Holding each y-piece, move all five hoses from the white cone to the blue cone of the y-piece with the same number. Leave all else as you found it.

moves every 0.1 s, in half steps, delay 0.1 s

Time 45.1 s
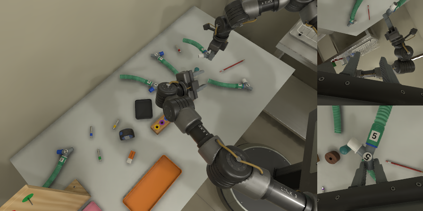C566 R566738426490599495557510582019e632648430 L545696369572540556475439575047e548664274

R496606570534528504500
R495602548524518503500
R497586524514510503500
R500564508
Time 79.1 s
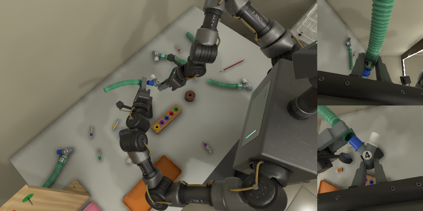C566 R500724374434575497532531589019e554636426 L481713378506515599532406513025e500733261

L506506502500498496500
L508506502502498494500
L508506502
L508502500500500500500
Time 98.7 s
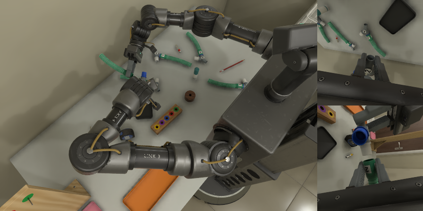C566 R464713381474538411489407464026e547678429 L483717372500583556410525464019e452647281

R502500500500506502500 L502498500498490496500
R506498504502512506500 L504498502496478492500
R509494515503520510500 L508498506495464488500
R509490519505524514500 L509496509495456484500
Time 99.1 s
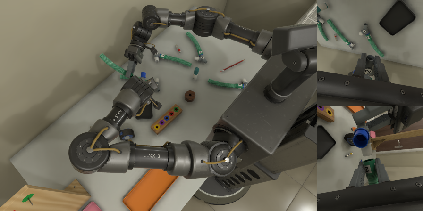C566 R465713381469538413489407464026e553685436 L483717372498583555415528455019e453645285

R511490519507526516500 L508496506495452482500
R511490513509526519500 L506496504495452482500
R511490509511526519500 L506498504493450482500
R511492509513522519500 L506496506493452482500e519464543
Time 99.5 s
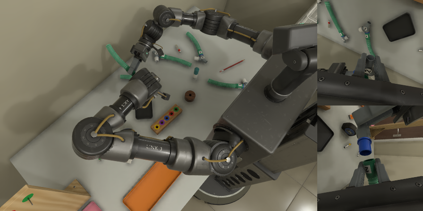C566 R466711385451538421492408461026e562696445 L485716373492586551436535431019e455641291

R510494507511518517500 L506496506495462486500
R508494504509512513500 L504498504497472490500
hold
hold
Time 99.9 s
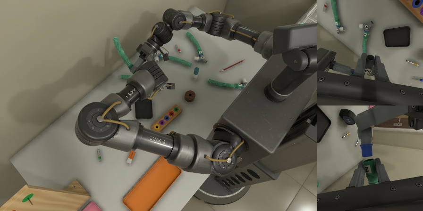C566 R469710386437537432497411454026e569703449 L486716374488589544462537415019e458635298

L498498500500500500500
L500498500
hold
R502500498502500502500
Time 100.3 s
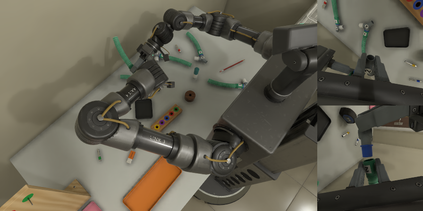C566 R469710386437537432497411454026e569703449 L486716374488589544464537415019e458635299

R506502492506502504500
R509502491
R506502492
R504502496
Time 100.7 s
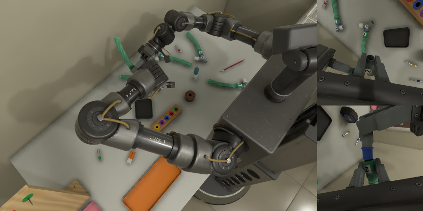C566 R470710385435538434498413451026e570704450 L486716374488589544464537415019e458635299

R504504498
R502506498496500498500
R502504498490502493500
R504504496487506491500
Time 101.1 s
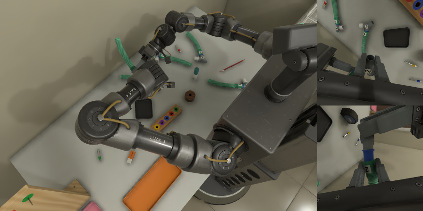C566 R470711384436537433497412453026e570706449 L486716374488589544464537414019e458635299

R506504492481508489500
R509504491489508481500
R509506491508510470500
R507504490518508473500
